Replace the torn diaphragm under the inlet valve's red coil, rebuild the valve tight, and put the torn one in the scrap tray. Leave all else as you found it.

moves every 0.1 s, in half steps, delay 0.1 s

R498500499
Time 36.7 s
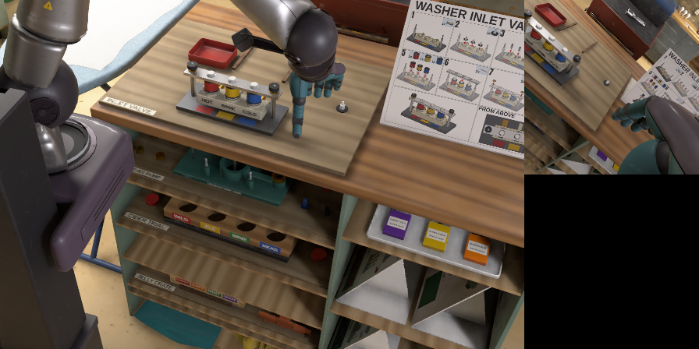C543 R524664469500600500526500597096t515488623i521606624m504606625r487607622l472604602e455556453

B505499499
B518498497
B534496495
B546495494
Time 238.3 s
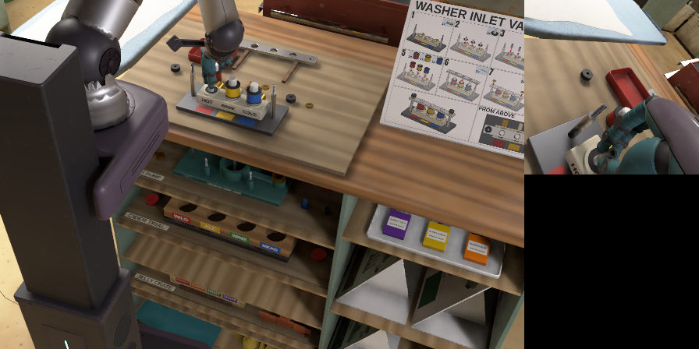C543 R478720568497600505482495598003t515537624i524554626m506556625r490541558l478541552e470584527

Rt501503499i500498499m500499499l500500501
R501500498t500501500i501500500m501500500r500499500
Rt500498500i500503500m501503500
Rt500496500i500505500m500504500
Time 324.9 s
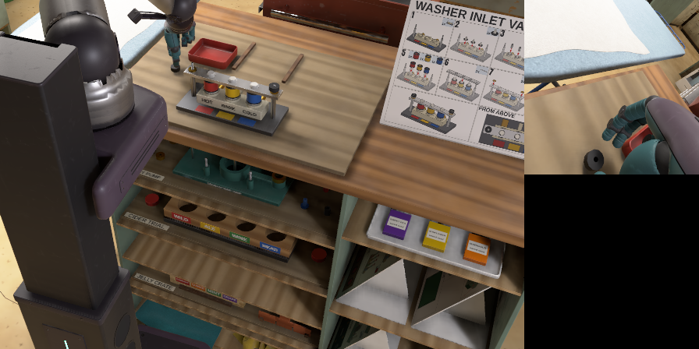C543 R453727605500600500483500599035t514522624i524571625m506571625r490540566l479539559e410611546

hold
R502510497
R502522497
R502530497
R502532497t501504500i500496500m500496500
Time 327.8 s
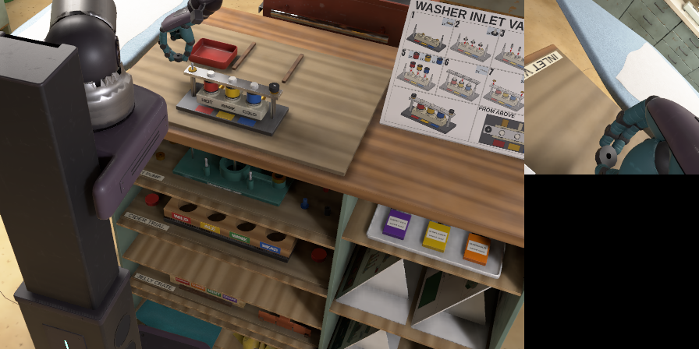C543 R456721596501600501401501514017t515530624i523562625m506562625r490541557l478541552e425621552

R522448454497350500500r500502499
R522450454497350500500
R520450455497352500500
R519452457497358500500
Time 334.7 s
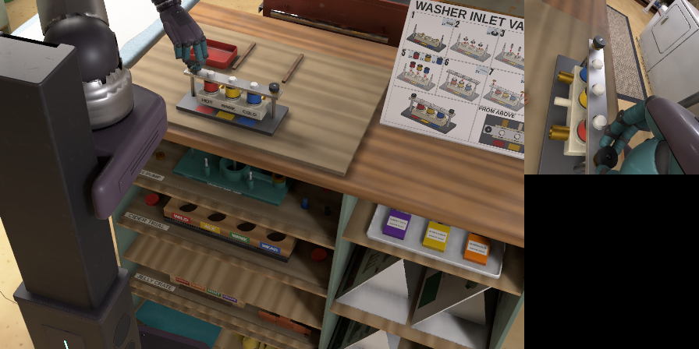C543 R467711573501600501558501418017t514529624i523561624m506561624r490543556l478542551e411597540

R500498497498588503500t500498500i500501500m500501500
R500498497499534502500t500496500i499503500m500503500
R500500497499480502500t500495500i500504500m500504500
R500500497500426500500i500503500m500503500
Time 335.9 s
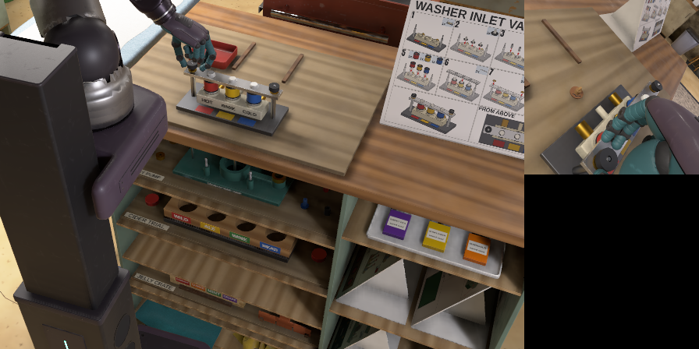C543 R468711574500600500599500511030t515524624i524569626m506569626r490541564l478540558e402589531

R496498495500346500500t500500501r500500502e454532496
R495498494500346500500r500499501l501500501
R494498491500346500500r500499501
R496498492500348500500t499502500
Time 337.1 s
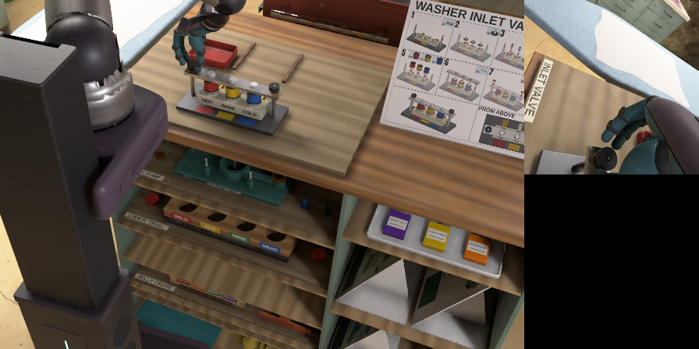C543 R466711574501600500415501552030t515525625i524569626m506569626r490540566l479539559e419612549

R505498494498346503500e525562521
R505500494498346503500e518542513
R504498495497348500500e504528508
R502498497499348502500
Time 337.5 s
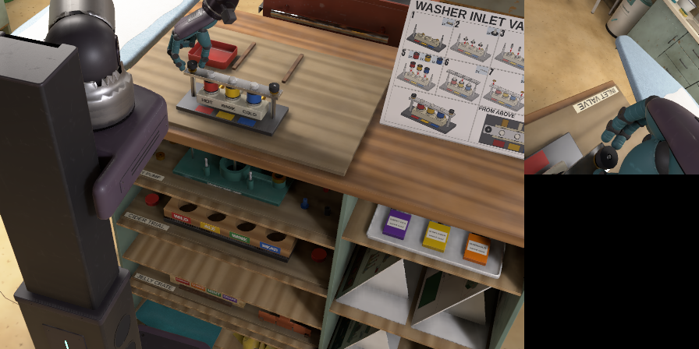C543 R466711573500600500404500472030t515525625i524569626m506569626r490540566l479539559e422619551

R503498500500348500500
R503498500497348500500
R503498500498348499500
R501498498498348499500e396522473
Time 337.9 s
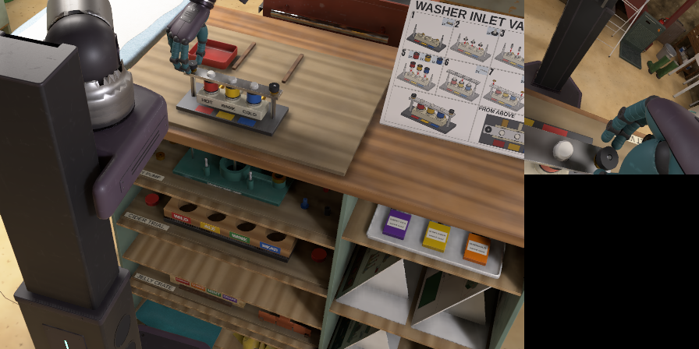C543 R467711573500600501455500411030t515525625i524569626m506569626r490540566l479539559e414622550

R501498498498346499500t500507500i500494500m500494500e380520461
R501498498498346499500
R503496500498350499500t500504500i500494500m500494500
R501496498498372499500t500500499i500494499m500494499
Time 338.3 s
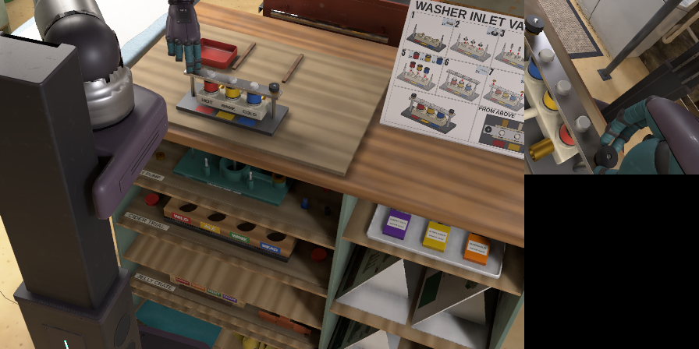C543 R467711573499600501535501406020t516528625i524564626m506563626r490540566l479539559e396623543

R501496498498400499500i500494500m500499500
R501498498500438497500i500496500
R501498498t500510498i499497499m500498499
Rt501517496i499494497m500494497r500500497l500500497
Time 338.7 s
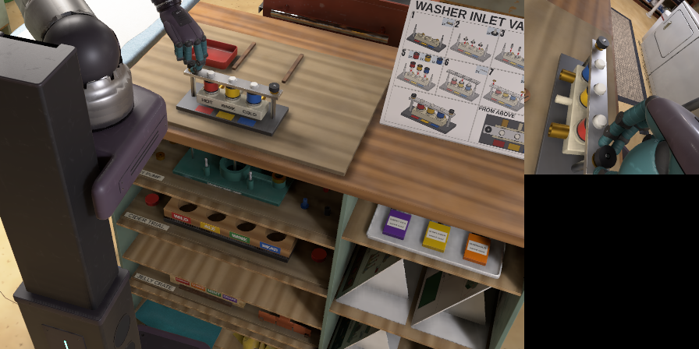C543 R467711573500600500571500430019t516527624i524561626m506562626r490540566l479539559e387621537

Rt501521494i498492496m500491496
Rt501514497i499493498m500494498r500500497
Rt501512497r500500497l501501498
Rl501501498
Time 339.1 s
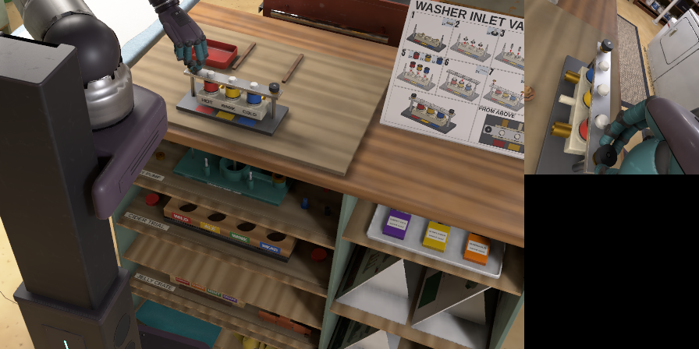C543 R467711573500600500573500431017t516530625i524562626m507561625r490540562l479540556e386621536

Rr500500497l501501498
Rr500500497l500500498
R504498498
Ri499493497r500501497l500500498
hold
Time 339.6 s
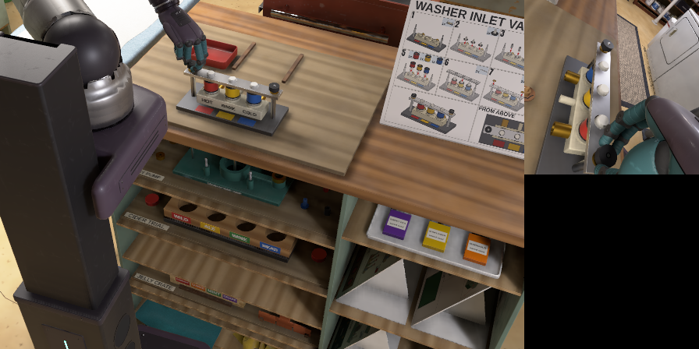C543 R467711573500600500572500431017t516529625i524562626m507560625r490540558l479540553e386621536

Rt502515496i499492497m499494497l500501498
Rt502517495i498491497r499501499
Rt502518494m499493497
Rr499502499
R502496497500510500500i499490497
R502496497500532500500
R502498497500566500500
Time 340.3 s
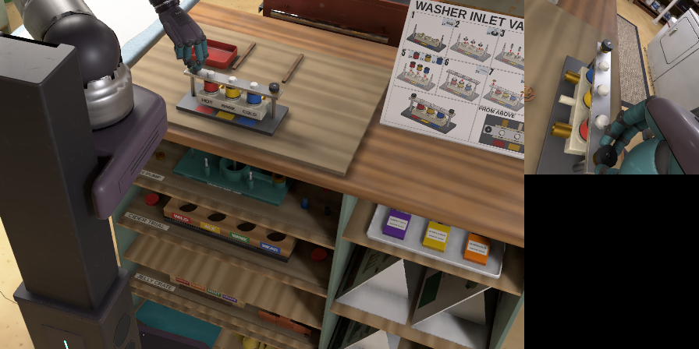C543 R467711573500600500571500429016t515530624i524562625m506560625r490543556l478541551e387621537

R502498497500602500500
R502498497500630500500
R502498497500644500500
R502498497499650502500
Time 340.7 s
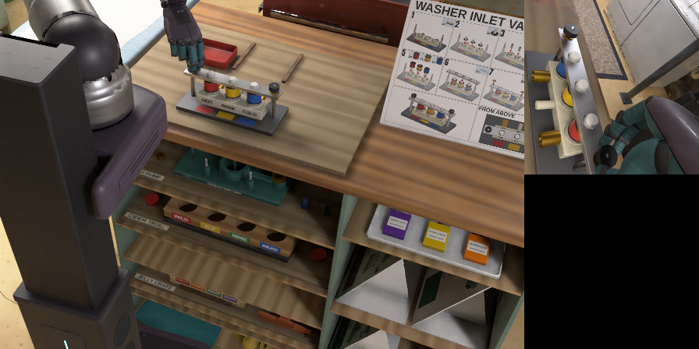C543 R467711573501600500534500406016t514530624i524561625m506560625r490543556l478541551e395624543

R502496497499652502500t505518495
R502496497500654503500
R502496497500654503500e590482519
R502498497500656503500
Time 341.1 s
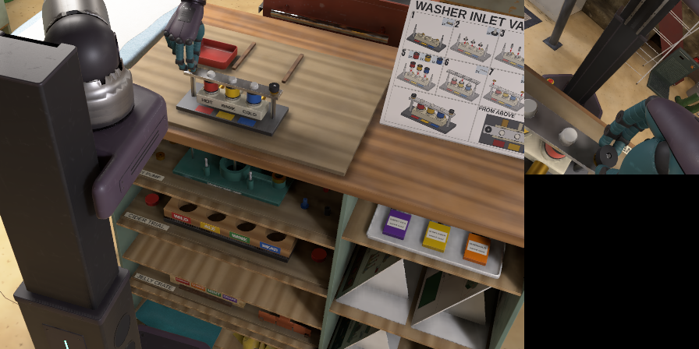C543 R467711574501600500456501410016t515530624i524561625m506560625r490543556l478541551e413624550

R502498497500656503500
R502498497500656503500
R504496495500656503500e519454491
R504496495500654503500
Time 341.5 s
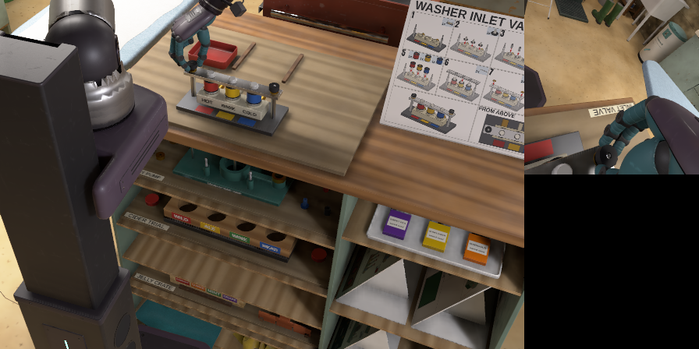C543 R467711574501600500402501483016t515530624i524561625m506560625r490543556l478541551e423617551

R502498497502654501500
R502498497502656501500
R502498497502656501500e447444471
R501498496502656501500
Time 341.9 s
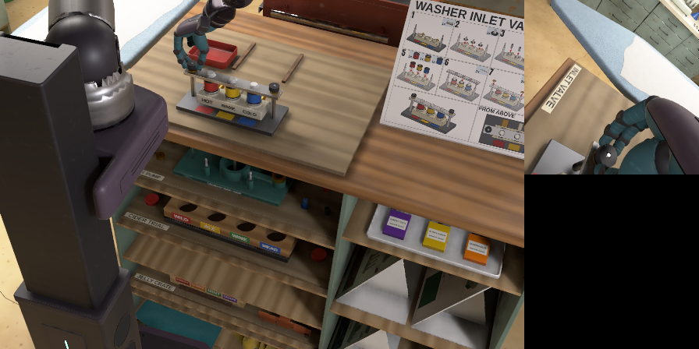C543 R467711574501600500421501561016t516530625i524562625m506560625r490543556l478541551e420608547

R501498496502654501500e413450456
R502498494500654500500
R501498496500654500500e396454439
R501496496502656501500
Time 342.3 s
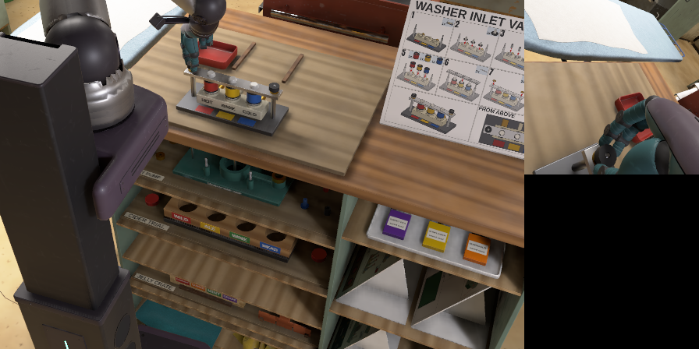C543 R467711574500600499491501600016t517530625i524562625m506559625r490543556l478541551e406600540

R501498496503656500500
R501498496503656500500
R501498496501656498500
R501496496501656498500
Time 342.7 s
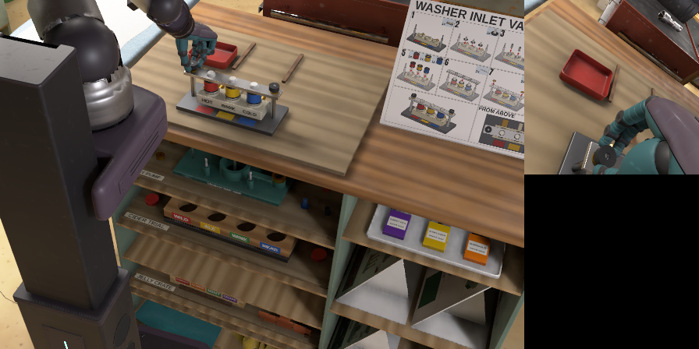C543 R467712574499600500568500573016t517529625i524561625m506558624r490543556l478541551e399591531

R500496497501656498500t502520494m500497498e532480504
R498498496500656500500
R498498496499656502500
R498498496499654502500
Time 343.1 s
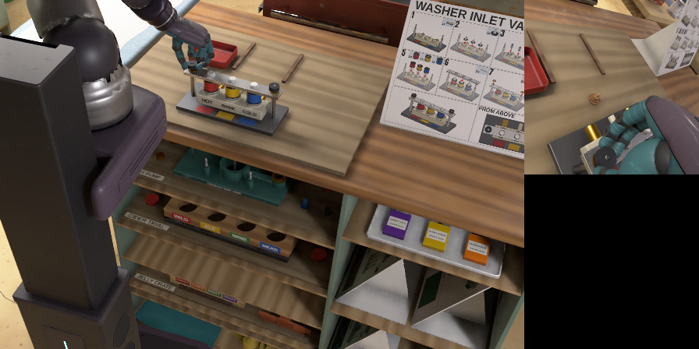C543 R467711573500600501600500499016t515528625i524560625m506559624r490543556l478541551e404590533

R498498496499654502500
R500498497499654502500
R500498497499654502500t506520494
R500498497499638502500t503510498i499496499m500497499
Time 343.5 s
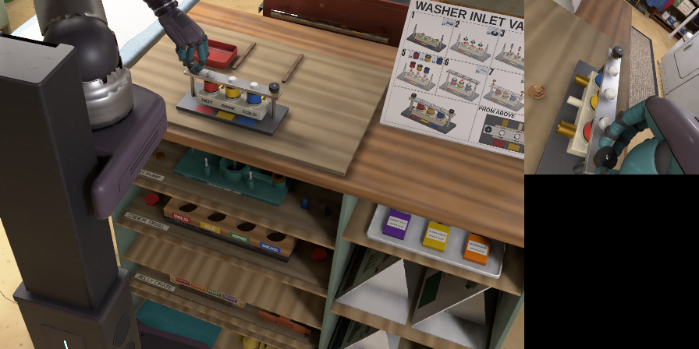C543 R467712573501600501566500425016t514528625i524560625m506560624r490543556l478541551e412598541

R501496498498610503500t500499500i500499500m500499500
R501496498499562502500t500497500i500502500m500502500
R501498498499508502500t500496500i500504500m500504500
R501498498499454502500t502495500i500508500m500508500r500499502l500499502
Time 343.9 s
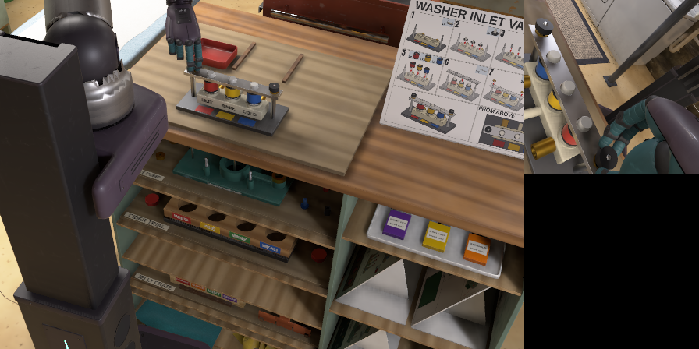C543 R467711573501600500518500402021t513526625i524561625m506561625r490543556l478541551e420602545

R500498497500406500500t502497500i500507500m500508500r501497503l501497503
R500498497500376500500t501500499m501505500r500498506l500498505
R500498497500358500500r500499504l500499503e431448449
R501498498500350500500l500500502
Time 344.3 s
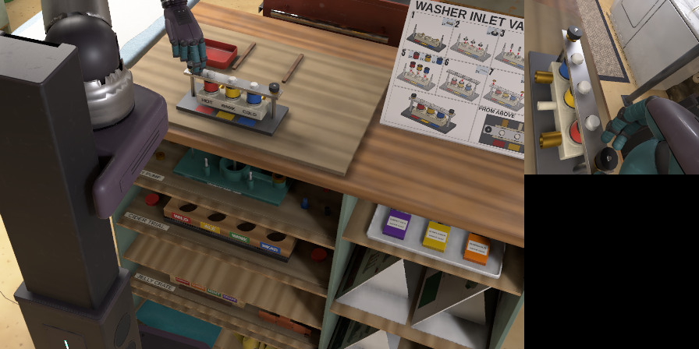C543 R467711573500600500561500421031t515523624i524569625m506569625r490540561l478539555e411597540

R498498499500346500500t500501500r500500502l501500502
R498498499498346499500r500500502
R497498498498346499500r500500502l501500502
R497500498500346500500r500500502l500500502
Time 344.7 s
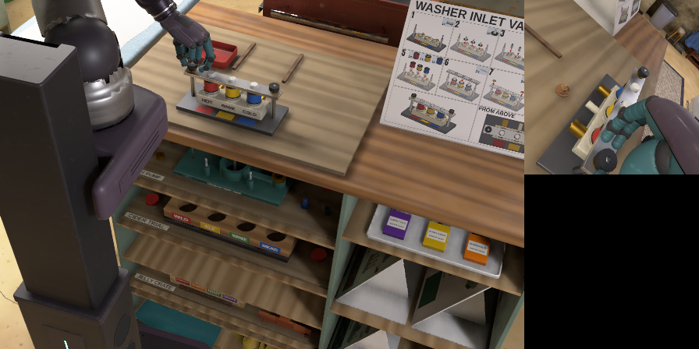C543 R468711574500600500600500491030t515524624i524569625m507569625r490540563l479539557e403589532

R495500496500346500500t500501500r500500502
R495500494500348500500r500500502e457546508
R496498492500348500500e476564529
R494498491499348502500e511570550
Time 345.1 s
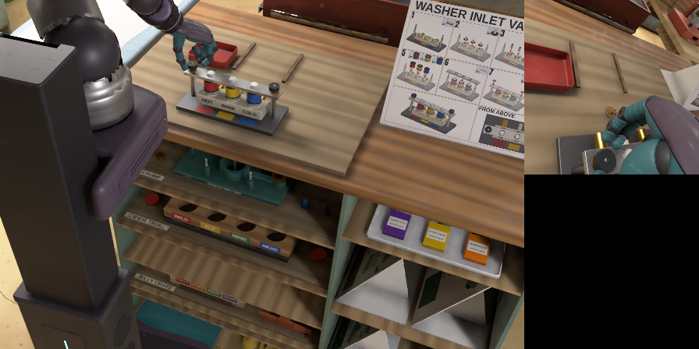C543 R468711574501600500581500559031t515523624i524569625m507569625r490540565l478539559e399591531

R496498492500348503500t499502500e550564564
R498498493500346503500e579558568
R500498493500346503500t500501500
R500498493500346503500t500499500e599554558
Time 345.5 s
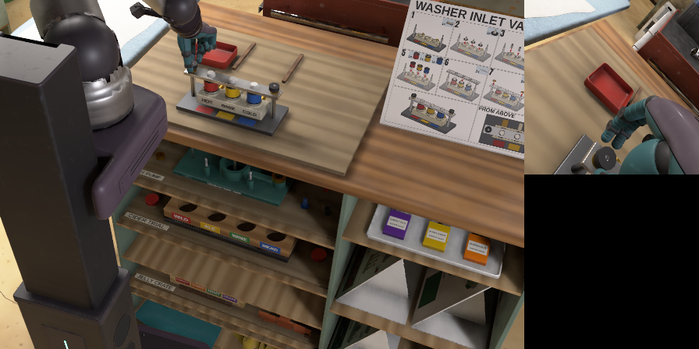C543 R467711574501600499501501600029t515525624i524569625m507569625r490540566l478539559e406603541

R502498491500348503500
R503498492500348503500
R503500492499348504500e567560534
R505498494499348504500e549564528
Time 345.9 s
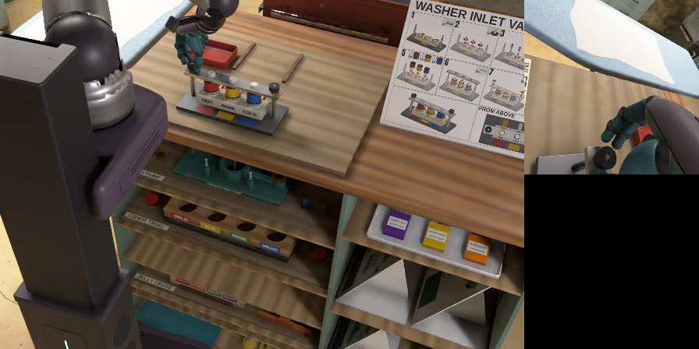C543 R467711574502600500434501575030t515524624i524569625m507569625r490540566l478539559e416608547

R505500494498348503500
R502498494498348503500
R502500494499348502500e510534510
R502498497499348502500
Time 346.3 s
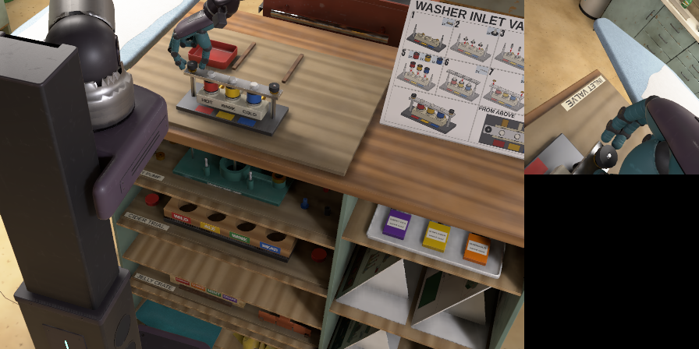C543 R467711573501600500400501492030t515524624i524569625m507569625r490540566l478539559e422619551

R502498497499348502500
R503498500497348500500
R501498498498348499500
R501498498498348499500
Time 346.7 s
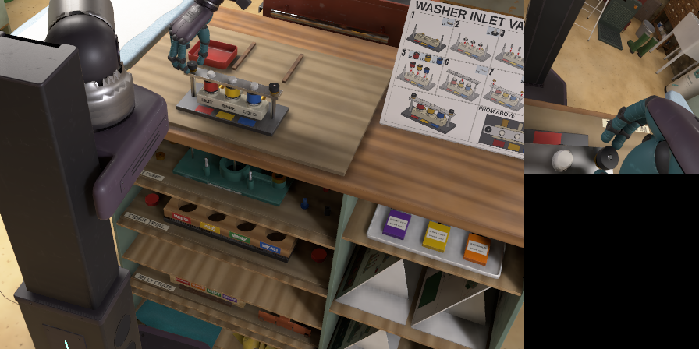C543 R467711573500600501438500421030t515524624i524569625m507569625r490540566l478539559e416622550

R501498498498348499500e388520467
R501498498498346499500t500505500i500495500m500496500
R501498498498346499500
R501498498498360499500t500505500i500495500m500496500
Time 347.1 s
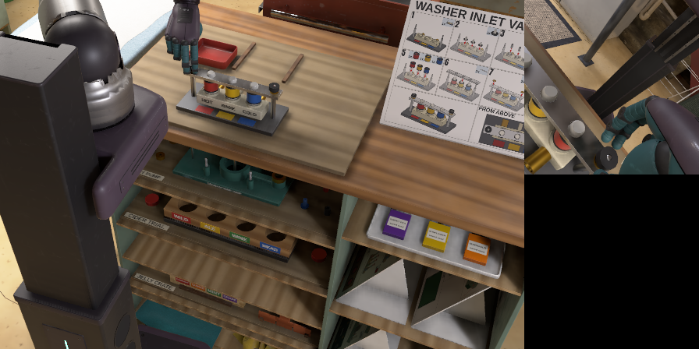C543 R467712573500600501516501401026t515526624i524567625m507567625r490540566l478539559e398624544

R501496498498386499500t500499500i500495500m500496500
R501496498500420497500t500499500i500495500m500496501
R501498498500454497500i500495500m500496501
Ri500501500m500495500
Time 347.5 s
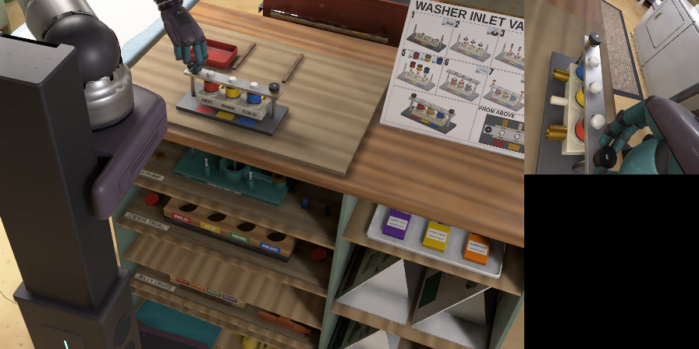C543 R467711573499600500569500427021t515526625i524561626m507563626r490540566l478539559e387621537

Rm500494500
Rt500507499i499496499m500497499
Rt501513497i499492498m499495497r500500497l501501498
Rt501518495i498490497m499492495
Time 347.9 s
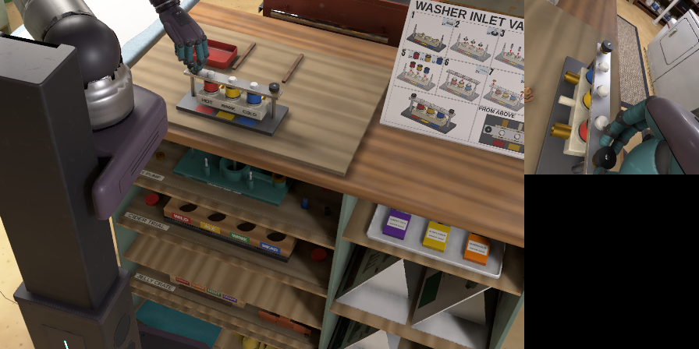C543 R467711573500600499573499431019t515527625i524561626m507561626r490540566l478539559e386621537

R501500498500512500500t502523492i498488496m499488494r500500497l501501497
R502500497500534500500t501520493i498489496m500490495r500500497
R502498497502566501500l500500498
R502500497502602501500m500490495r500500497l500500498
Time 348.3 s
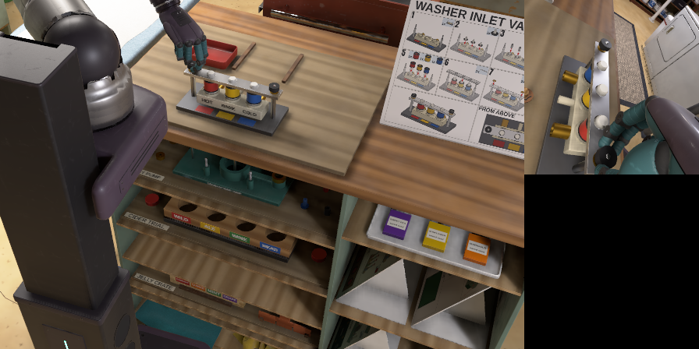C543 R467711573500600500566499425016t515530624i524560625m506561625r490540562l479540556e389622539

R502500497502628501500m499489495r500500497l500500498
R500498497500644500500t504523493i497488496m499488495l500501498
R500498497499650502500t505526491i497487495m499486494r500501497l500501498
R500498497499652502500t506528489i497486494l500501498
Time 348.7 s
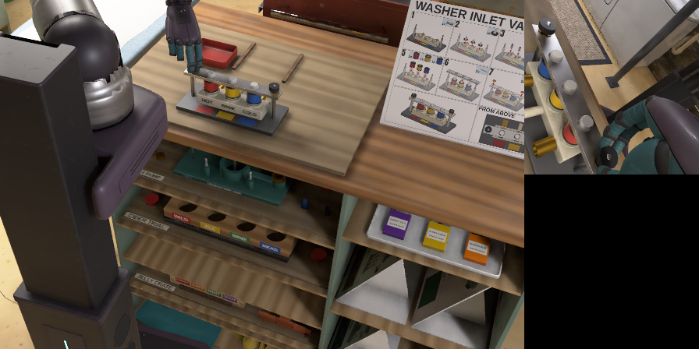C543 R467711573501600501505500400015t513530624i524559625m506561625r490540559l478540553e405625547

R501498498500652503500i497485494l500501498
R501498498500652503500r500501499e586486518
R501498498500654503500
R501498498502654501500
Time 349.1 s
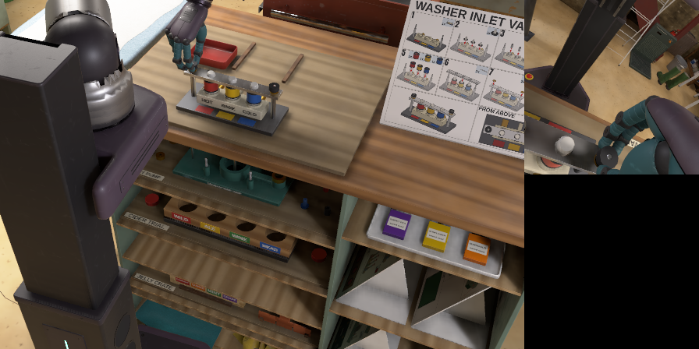C543 R467711573501600500430500429015t513530624i524559625m506561625r490541557l478542551e419623551

R501498498502654501500t506527489r499501499
R504498498502654501500
R504498498502654501500
R504498498502654501500e483446483
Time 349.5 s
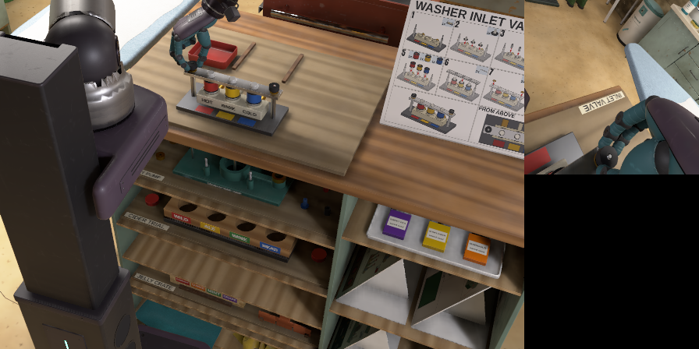C543 R467711574501600499400501493015t514530624i524559625m506561625r490542556l478542551e423617551

R504498498503654500500
R504498498501654498500
R502498497501654498500e428446462
R504498495500654500500
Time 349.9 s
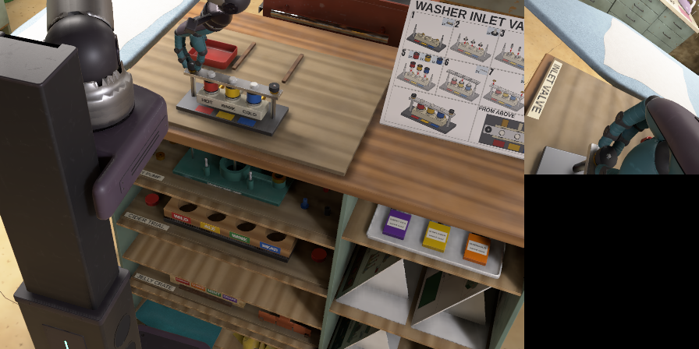C543 R467712574500600500428500569015t515530624i524559625m506560625r490542556l478542551e419608547

R504498495500654500500e405454447
R504498495500652500500
R504498495501652498500
R502498494501652498500
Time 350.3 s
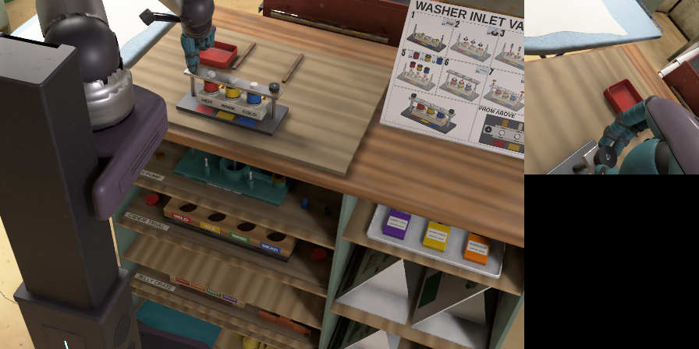C543 R467712574500600499513501599015t515529624i524559625m506559625r490542556l478542551e403598537

R502498494501654498500
R502498494501654498500t504529489i497485494m500489495r500501500
R502498494500654497500
R501498496498652499500e532482504
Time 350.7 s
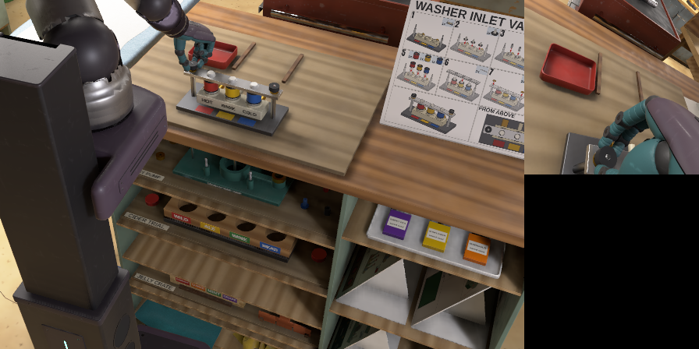C543 R467712574500600501582500557015t516529624i524559625m506559625r490543556l478542551e399590530

R499498494497652500500
R499498494499652502500
R498498496499652502500
R500498497499652502500e559552558
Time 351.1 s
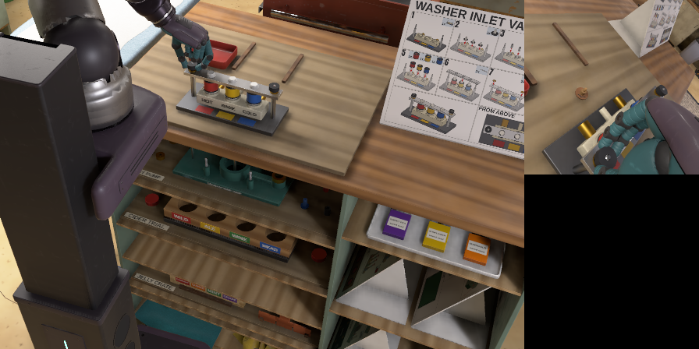C543 R467712573500600501597500477015t516528624i524558625m506559625r490543556l478542551e405592534

R500498497499652502500
R501498498499652502500
R500498500499636502500t501515496i499492498m500495498
R500498500498608503500t501500500i500500501m500499500
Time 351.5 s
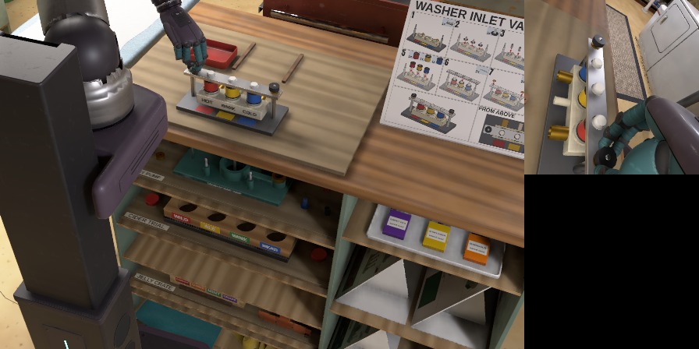C543 R467712573501600501557500418015t516529624i524558625m506559625r490543556l478542551e412598541

R503498500499560502500t500498500i500502500m500502500
R503500500499506502500t501496499i499504499m500504499
R503500500500452500500t500494499i500510499m500509499r500499502l500499501
R503500500500404500500t500495500i500511500m500510500r500500504l500500503
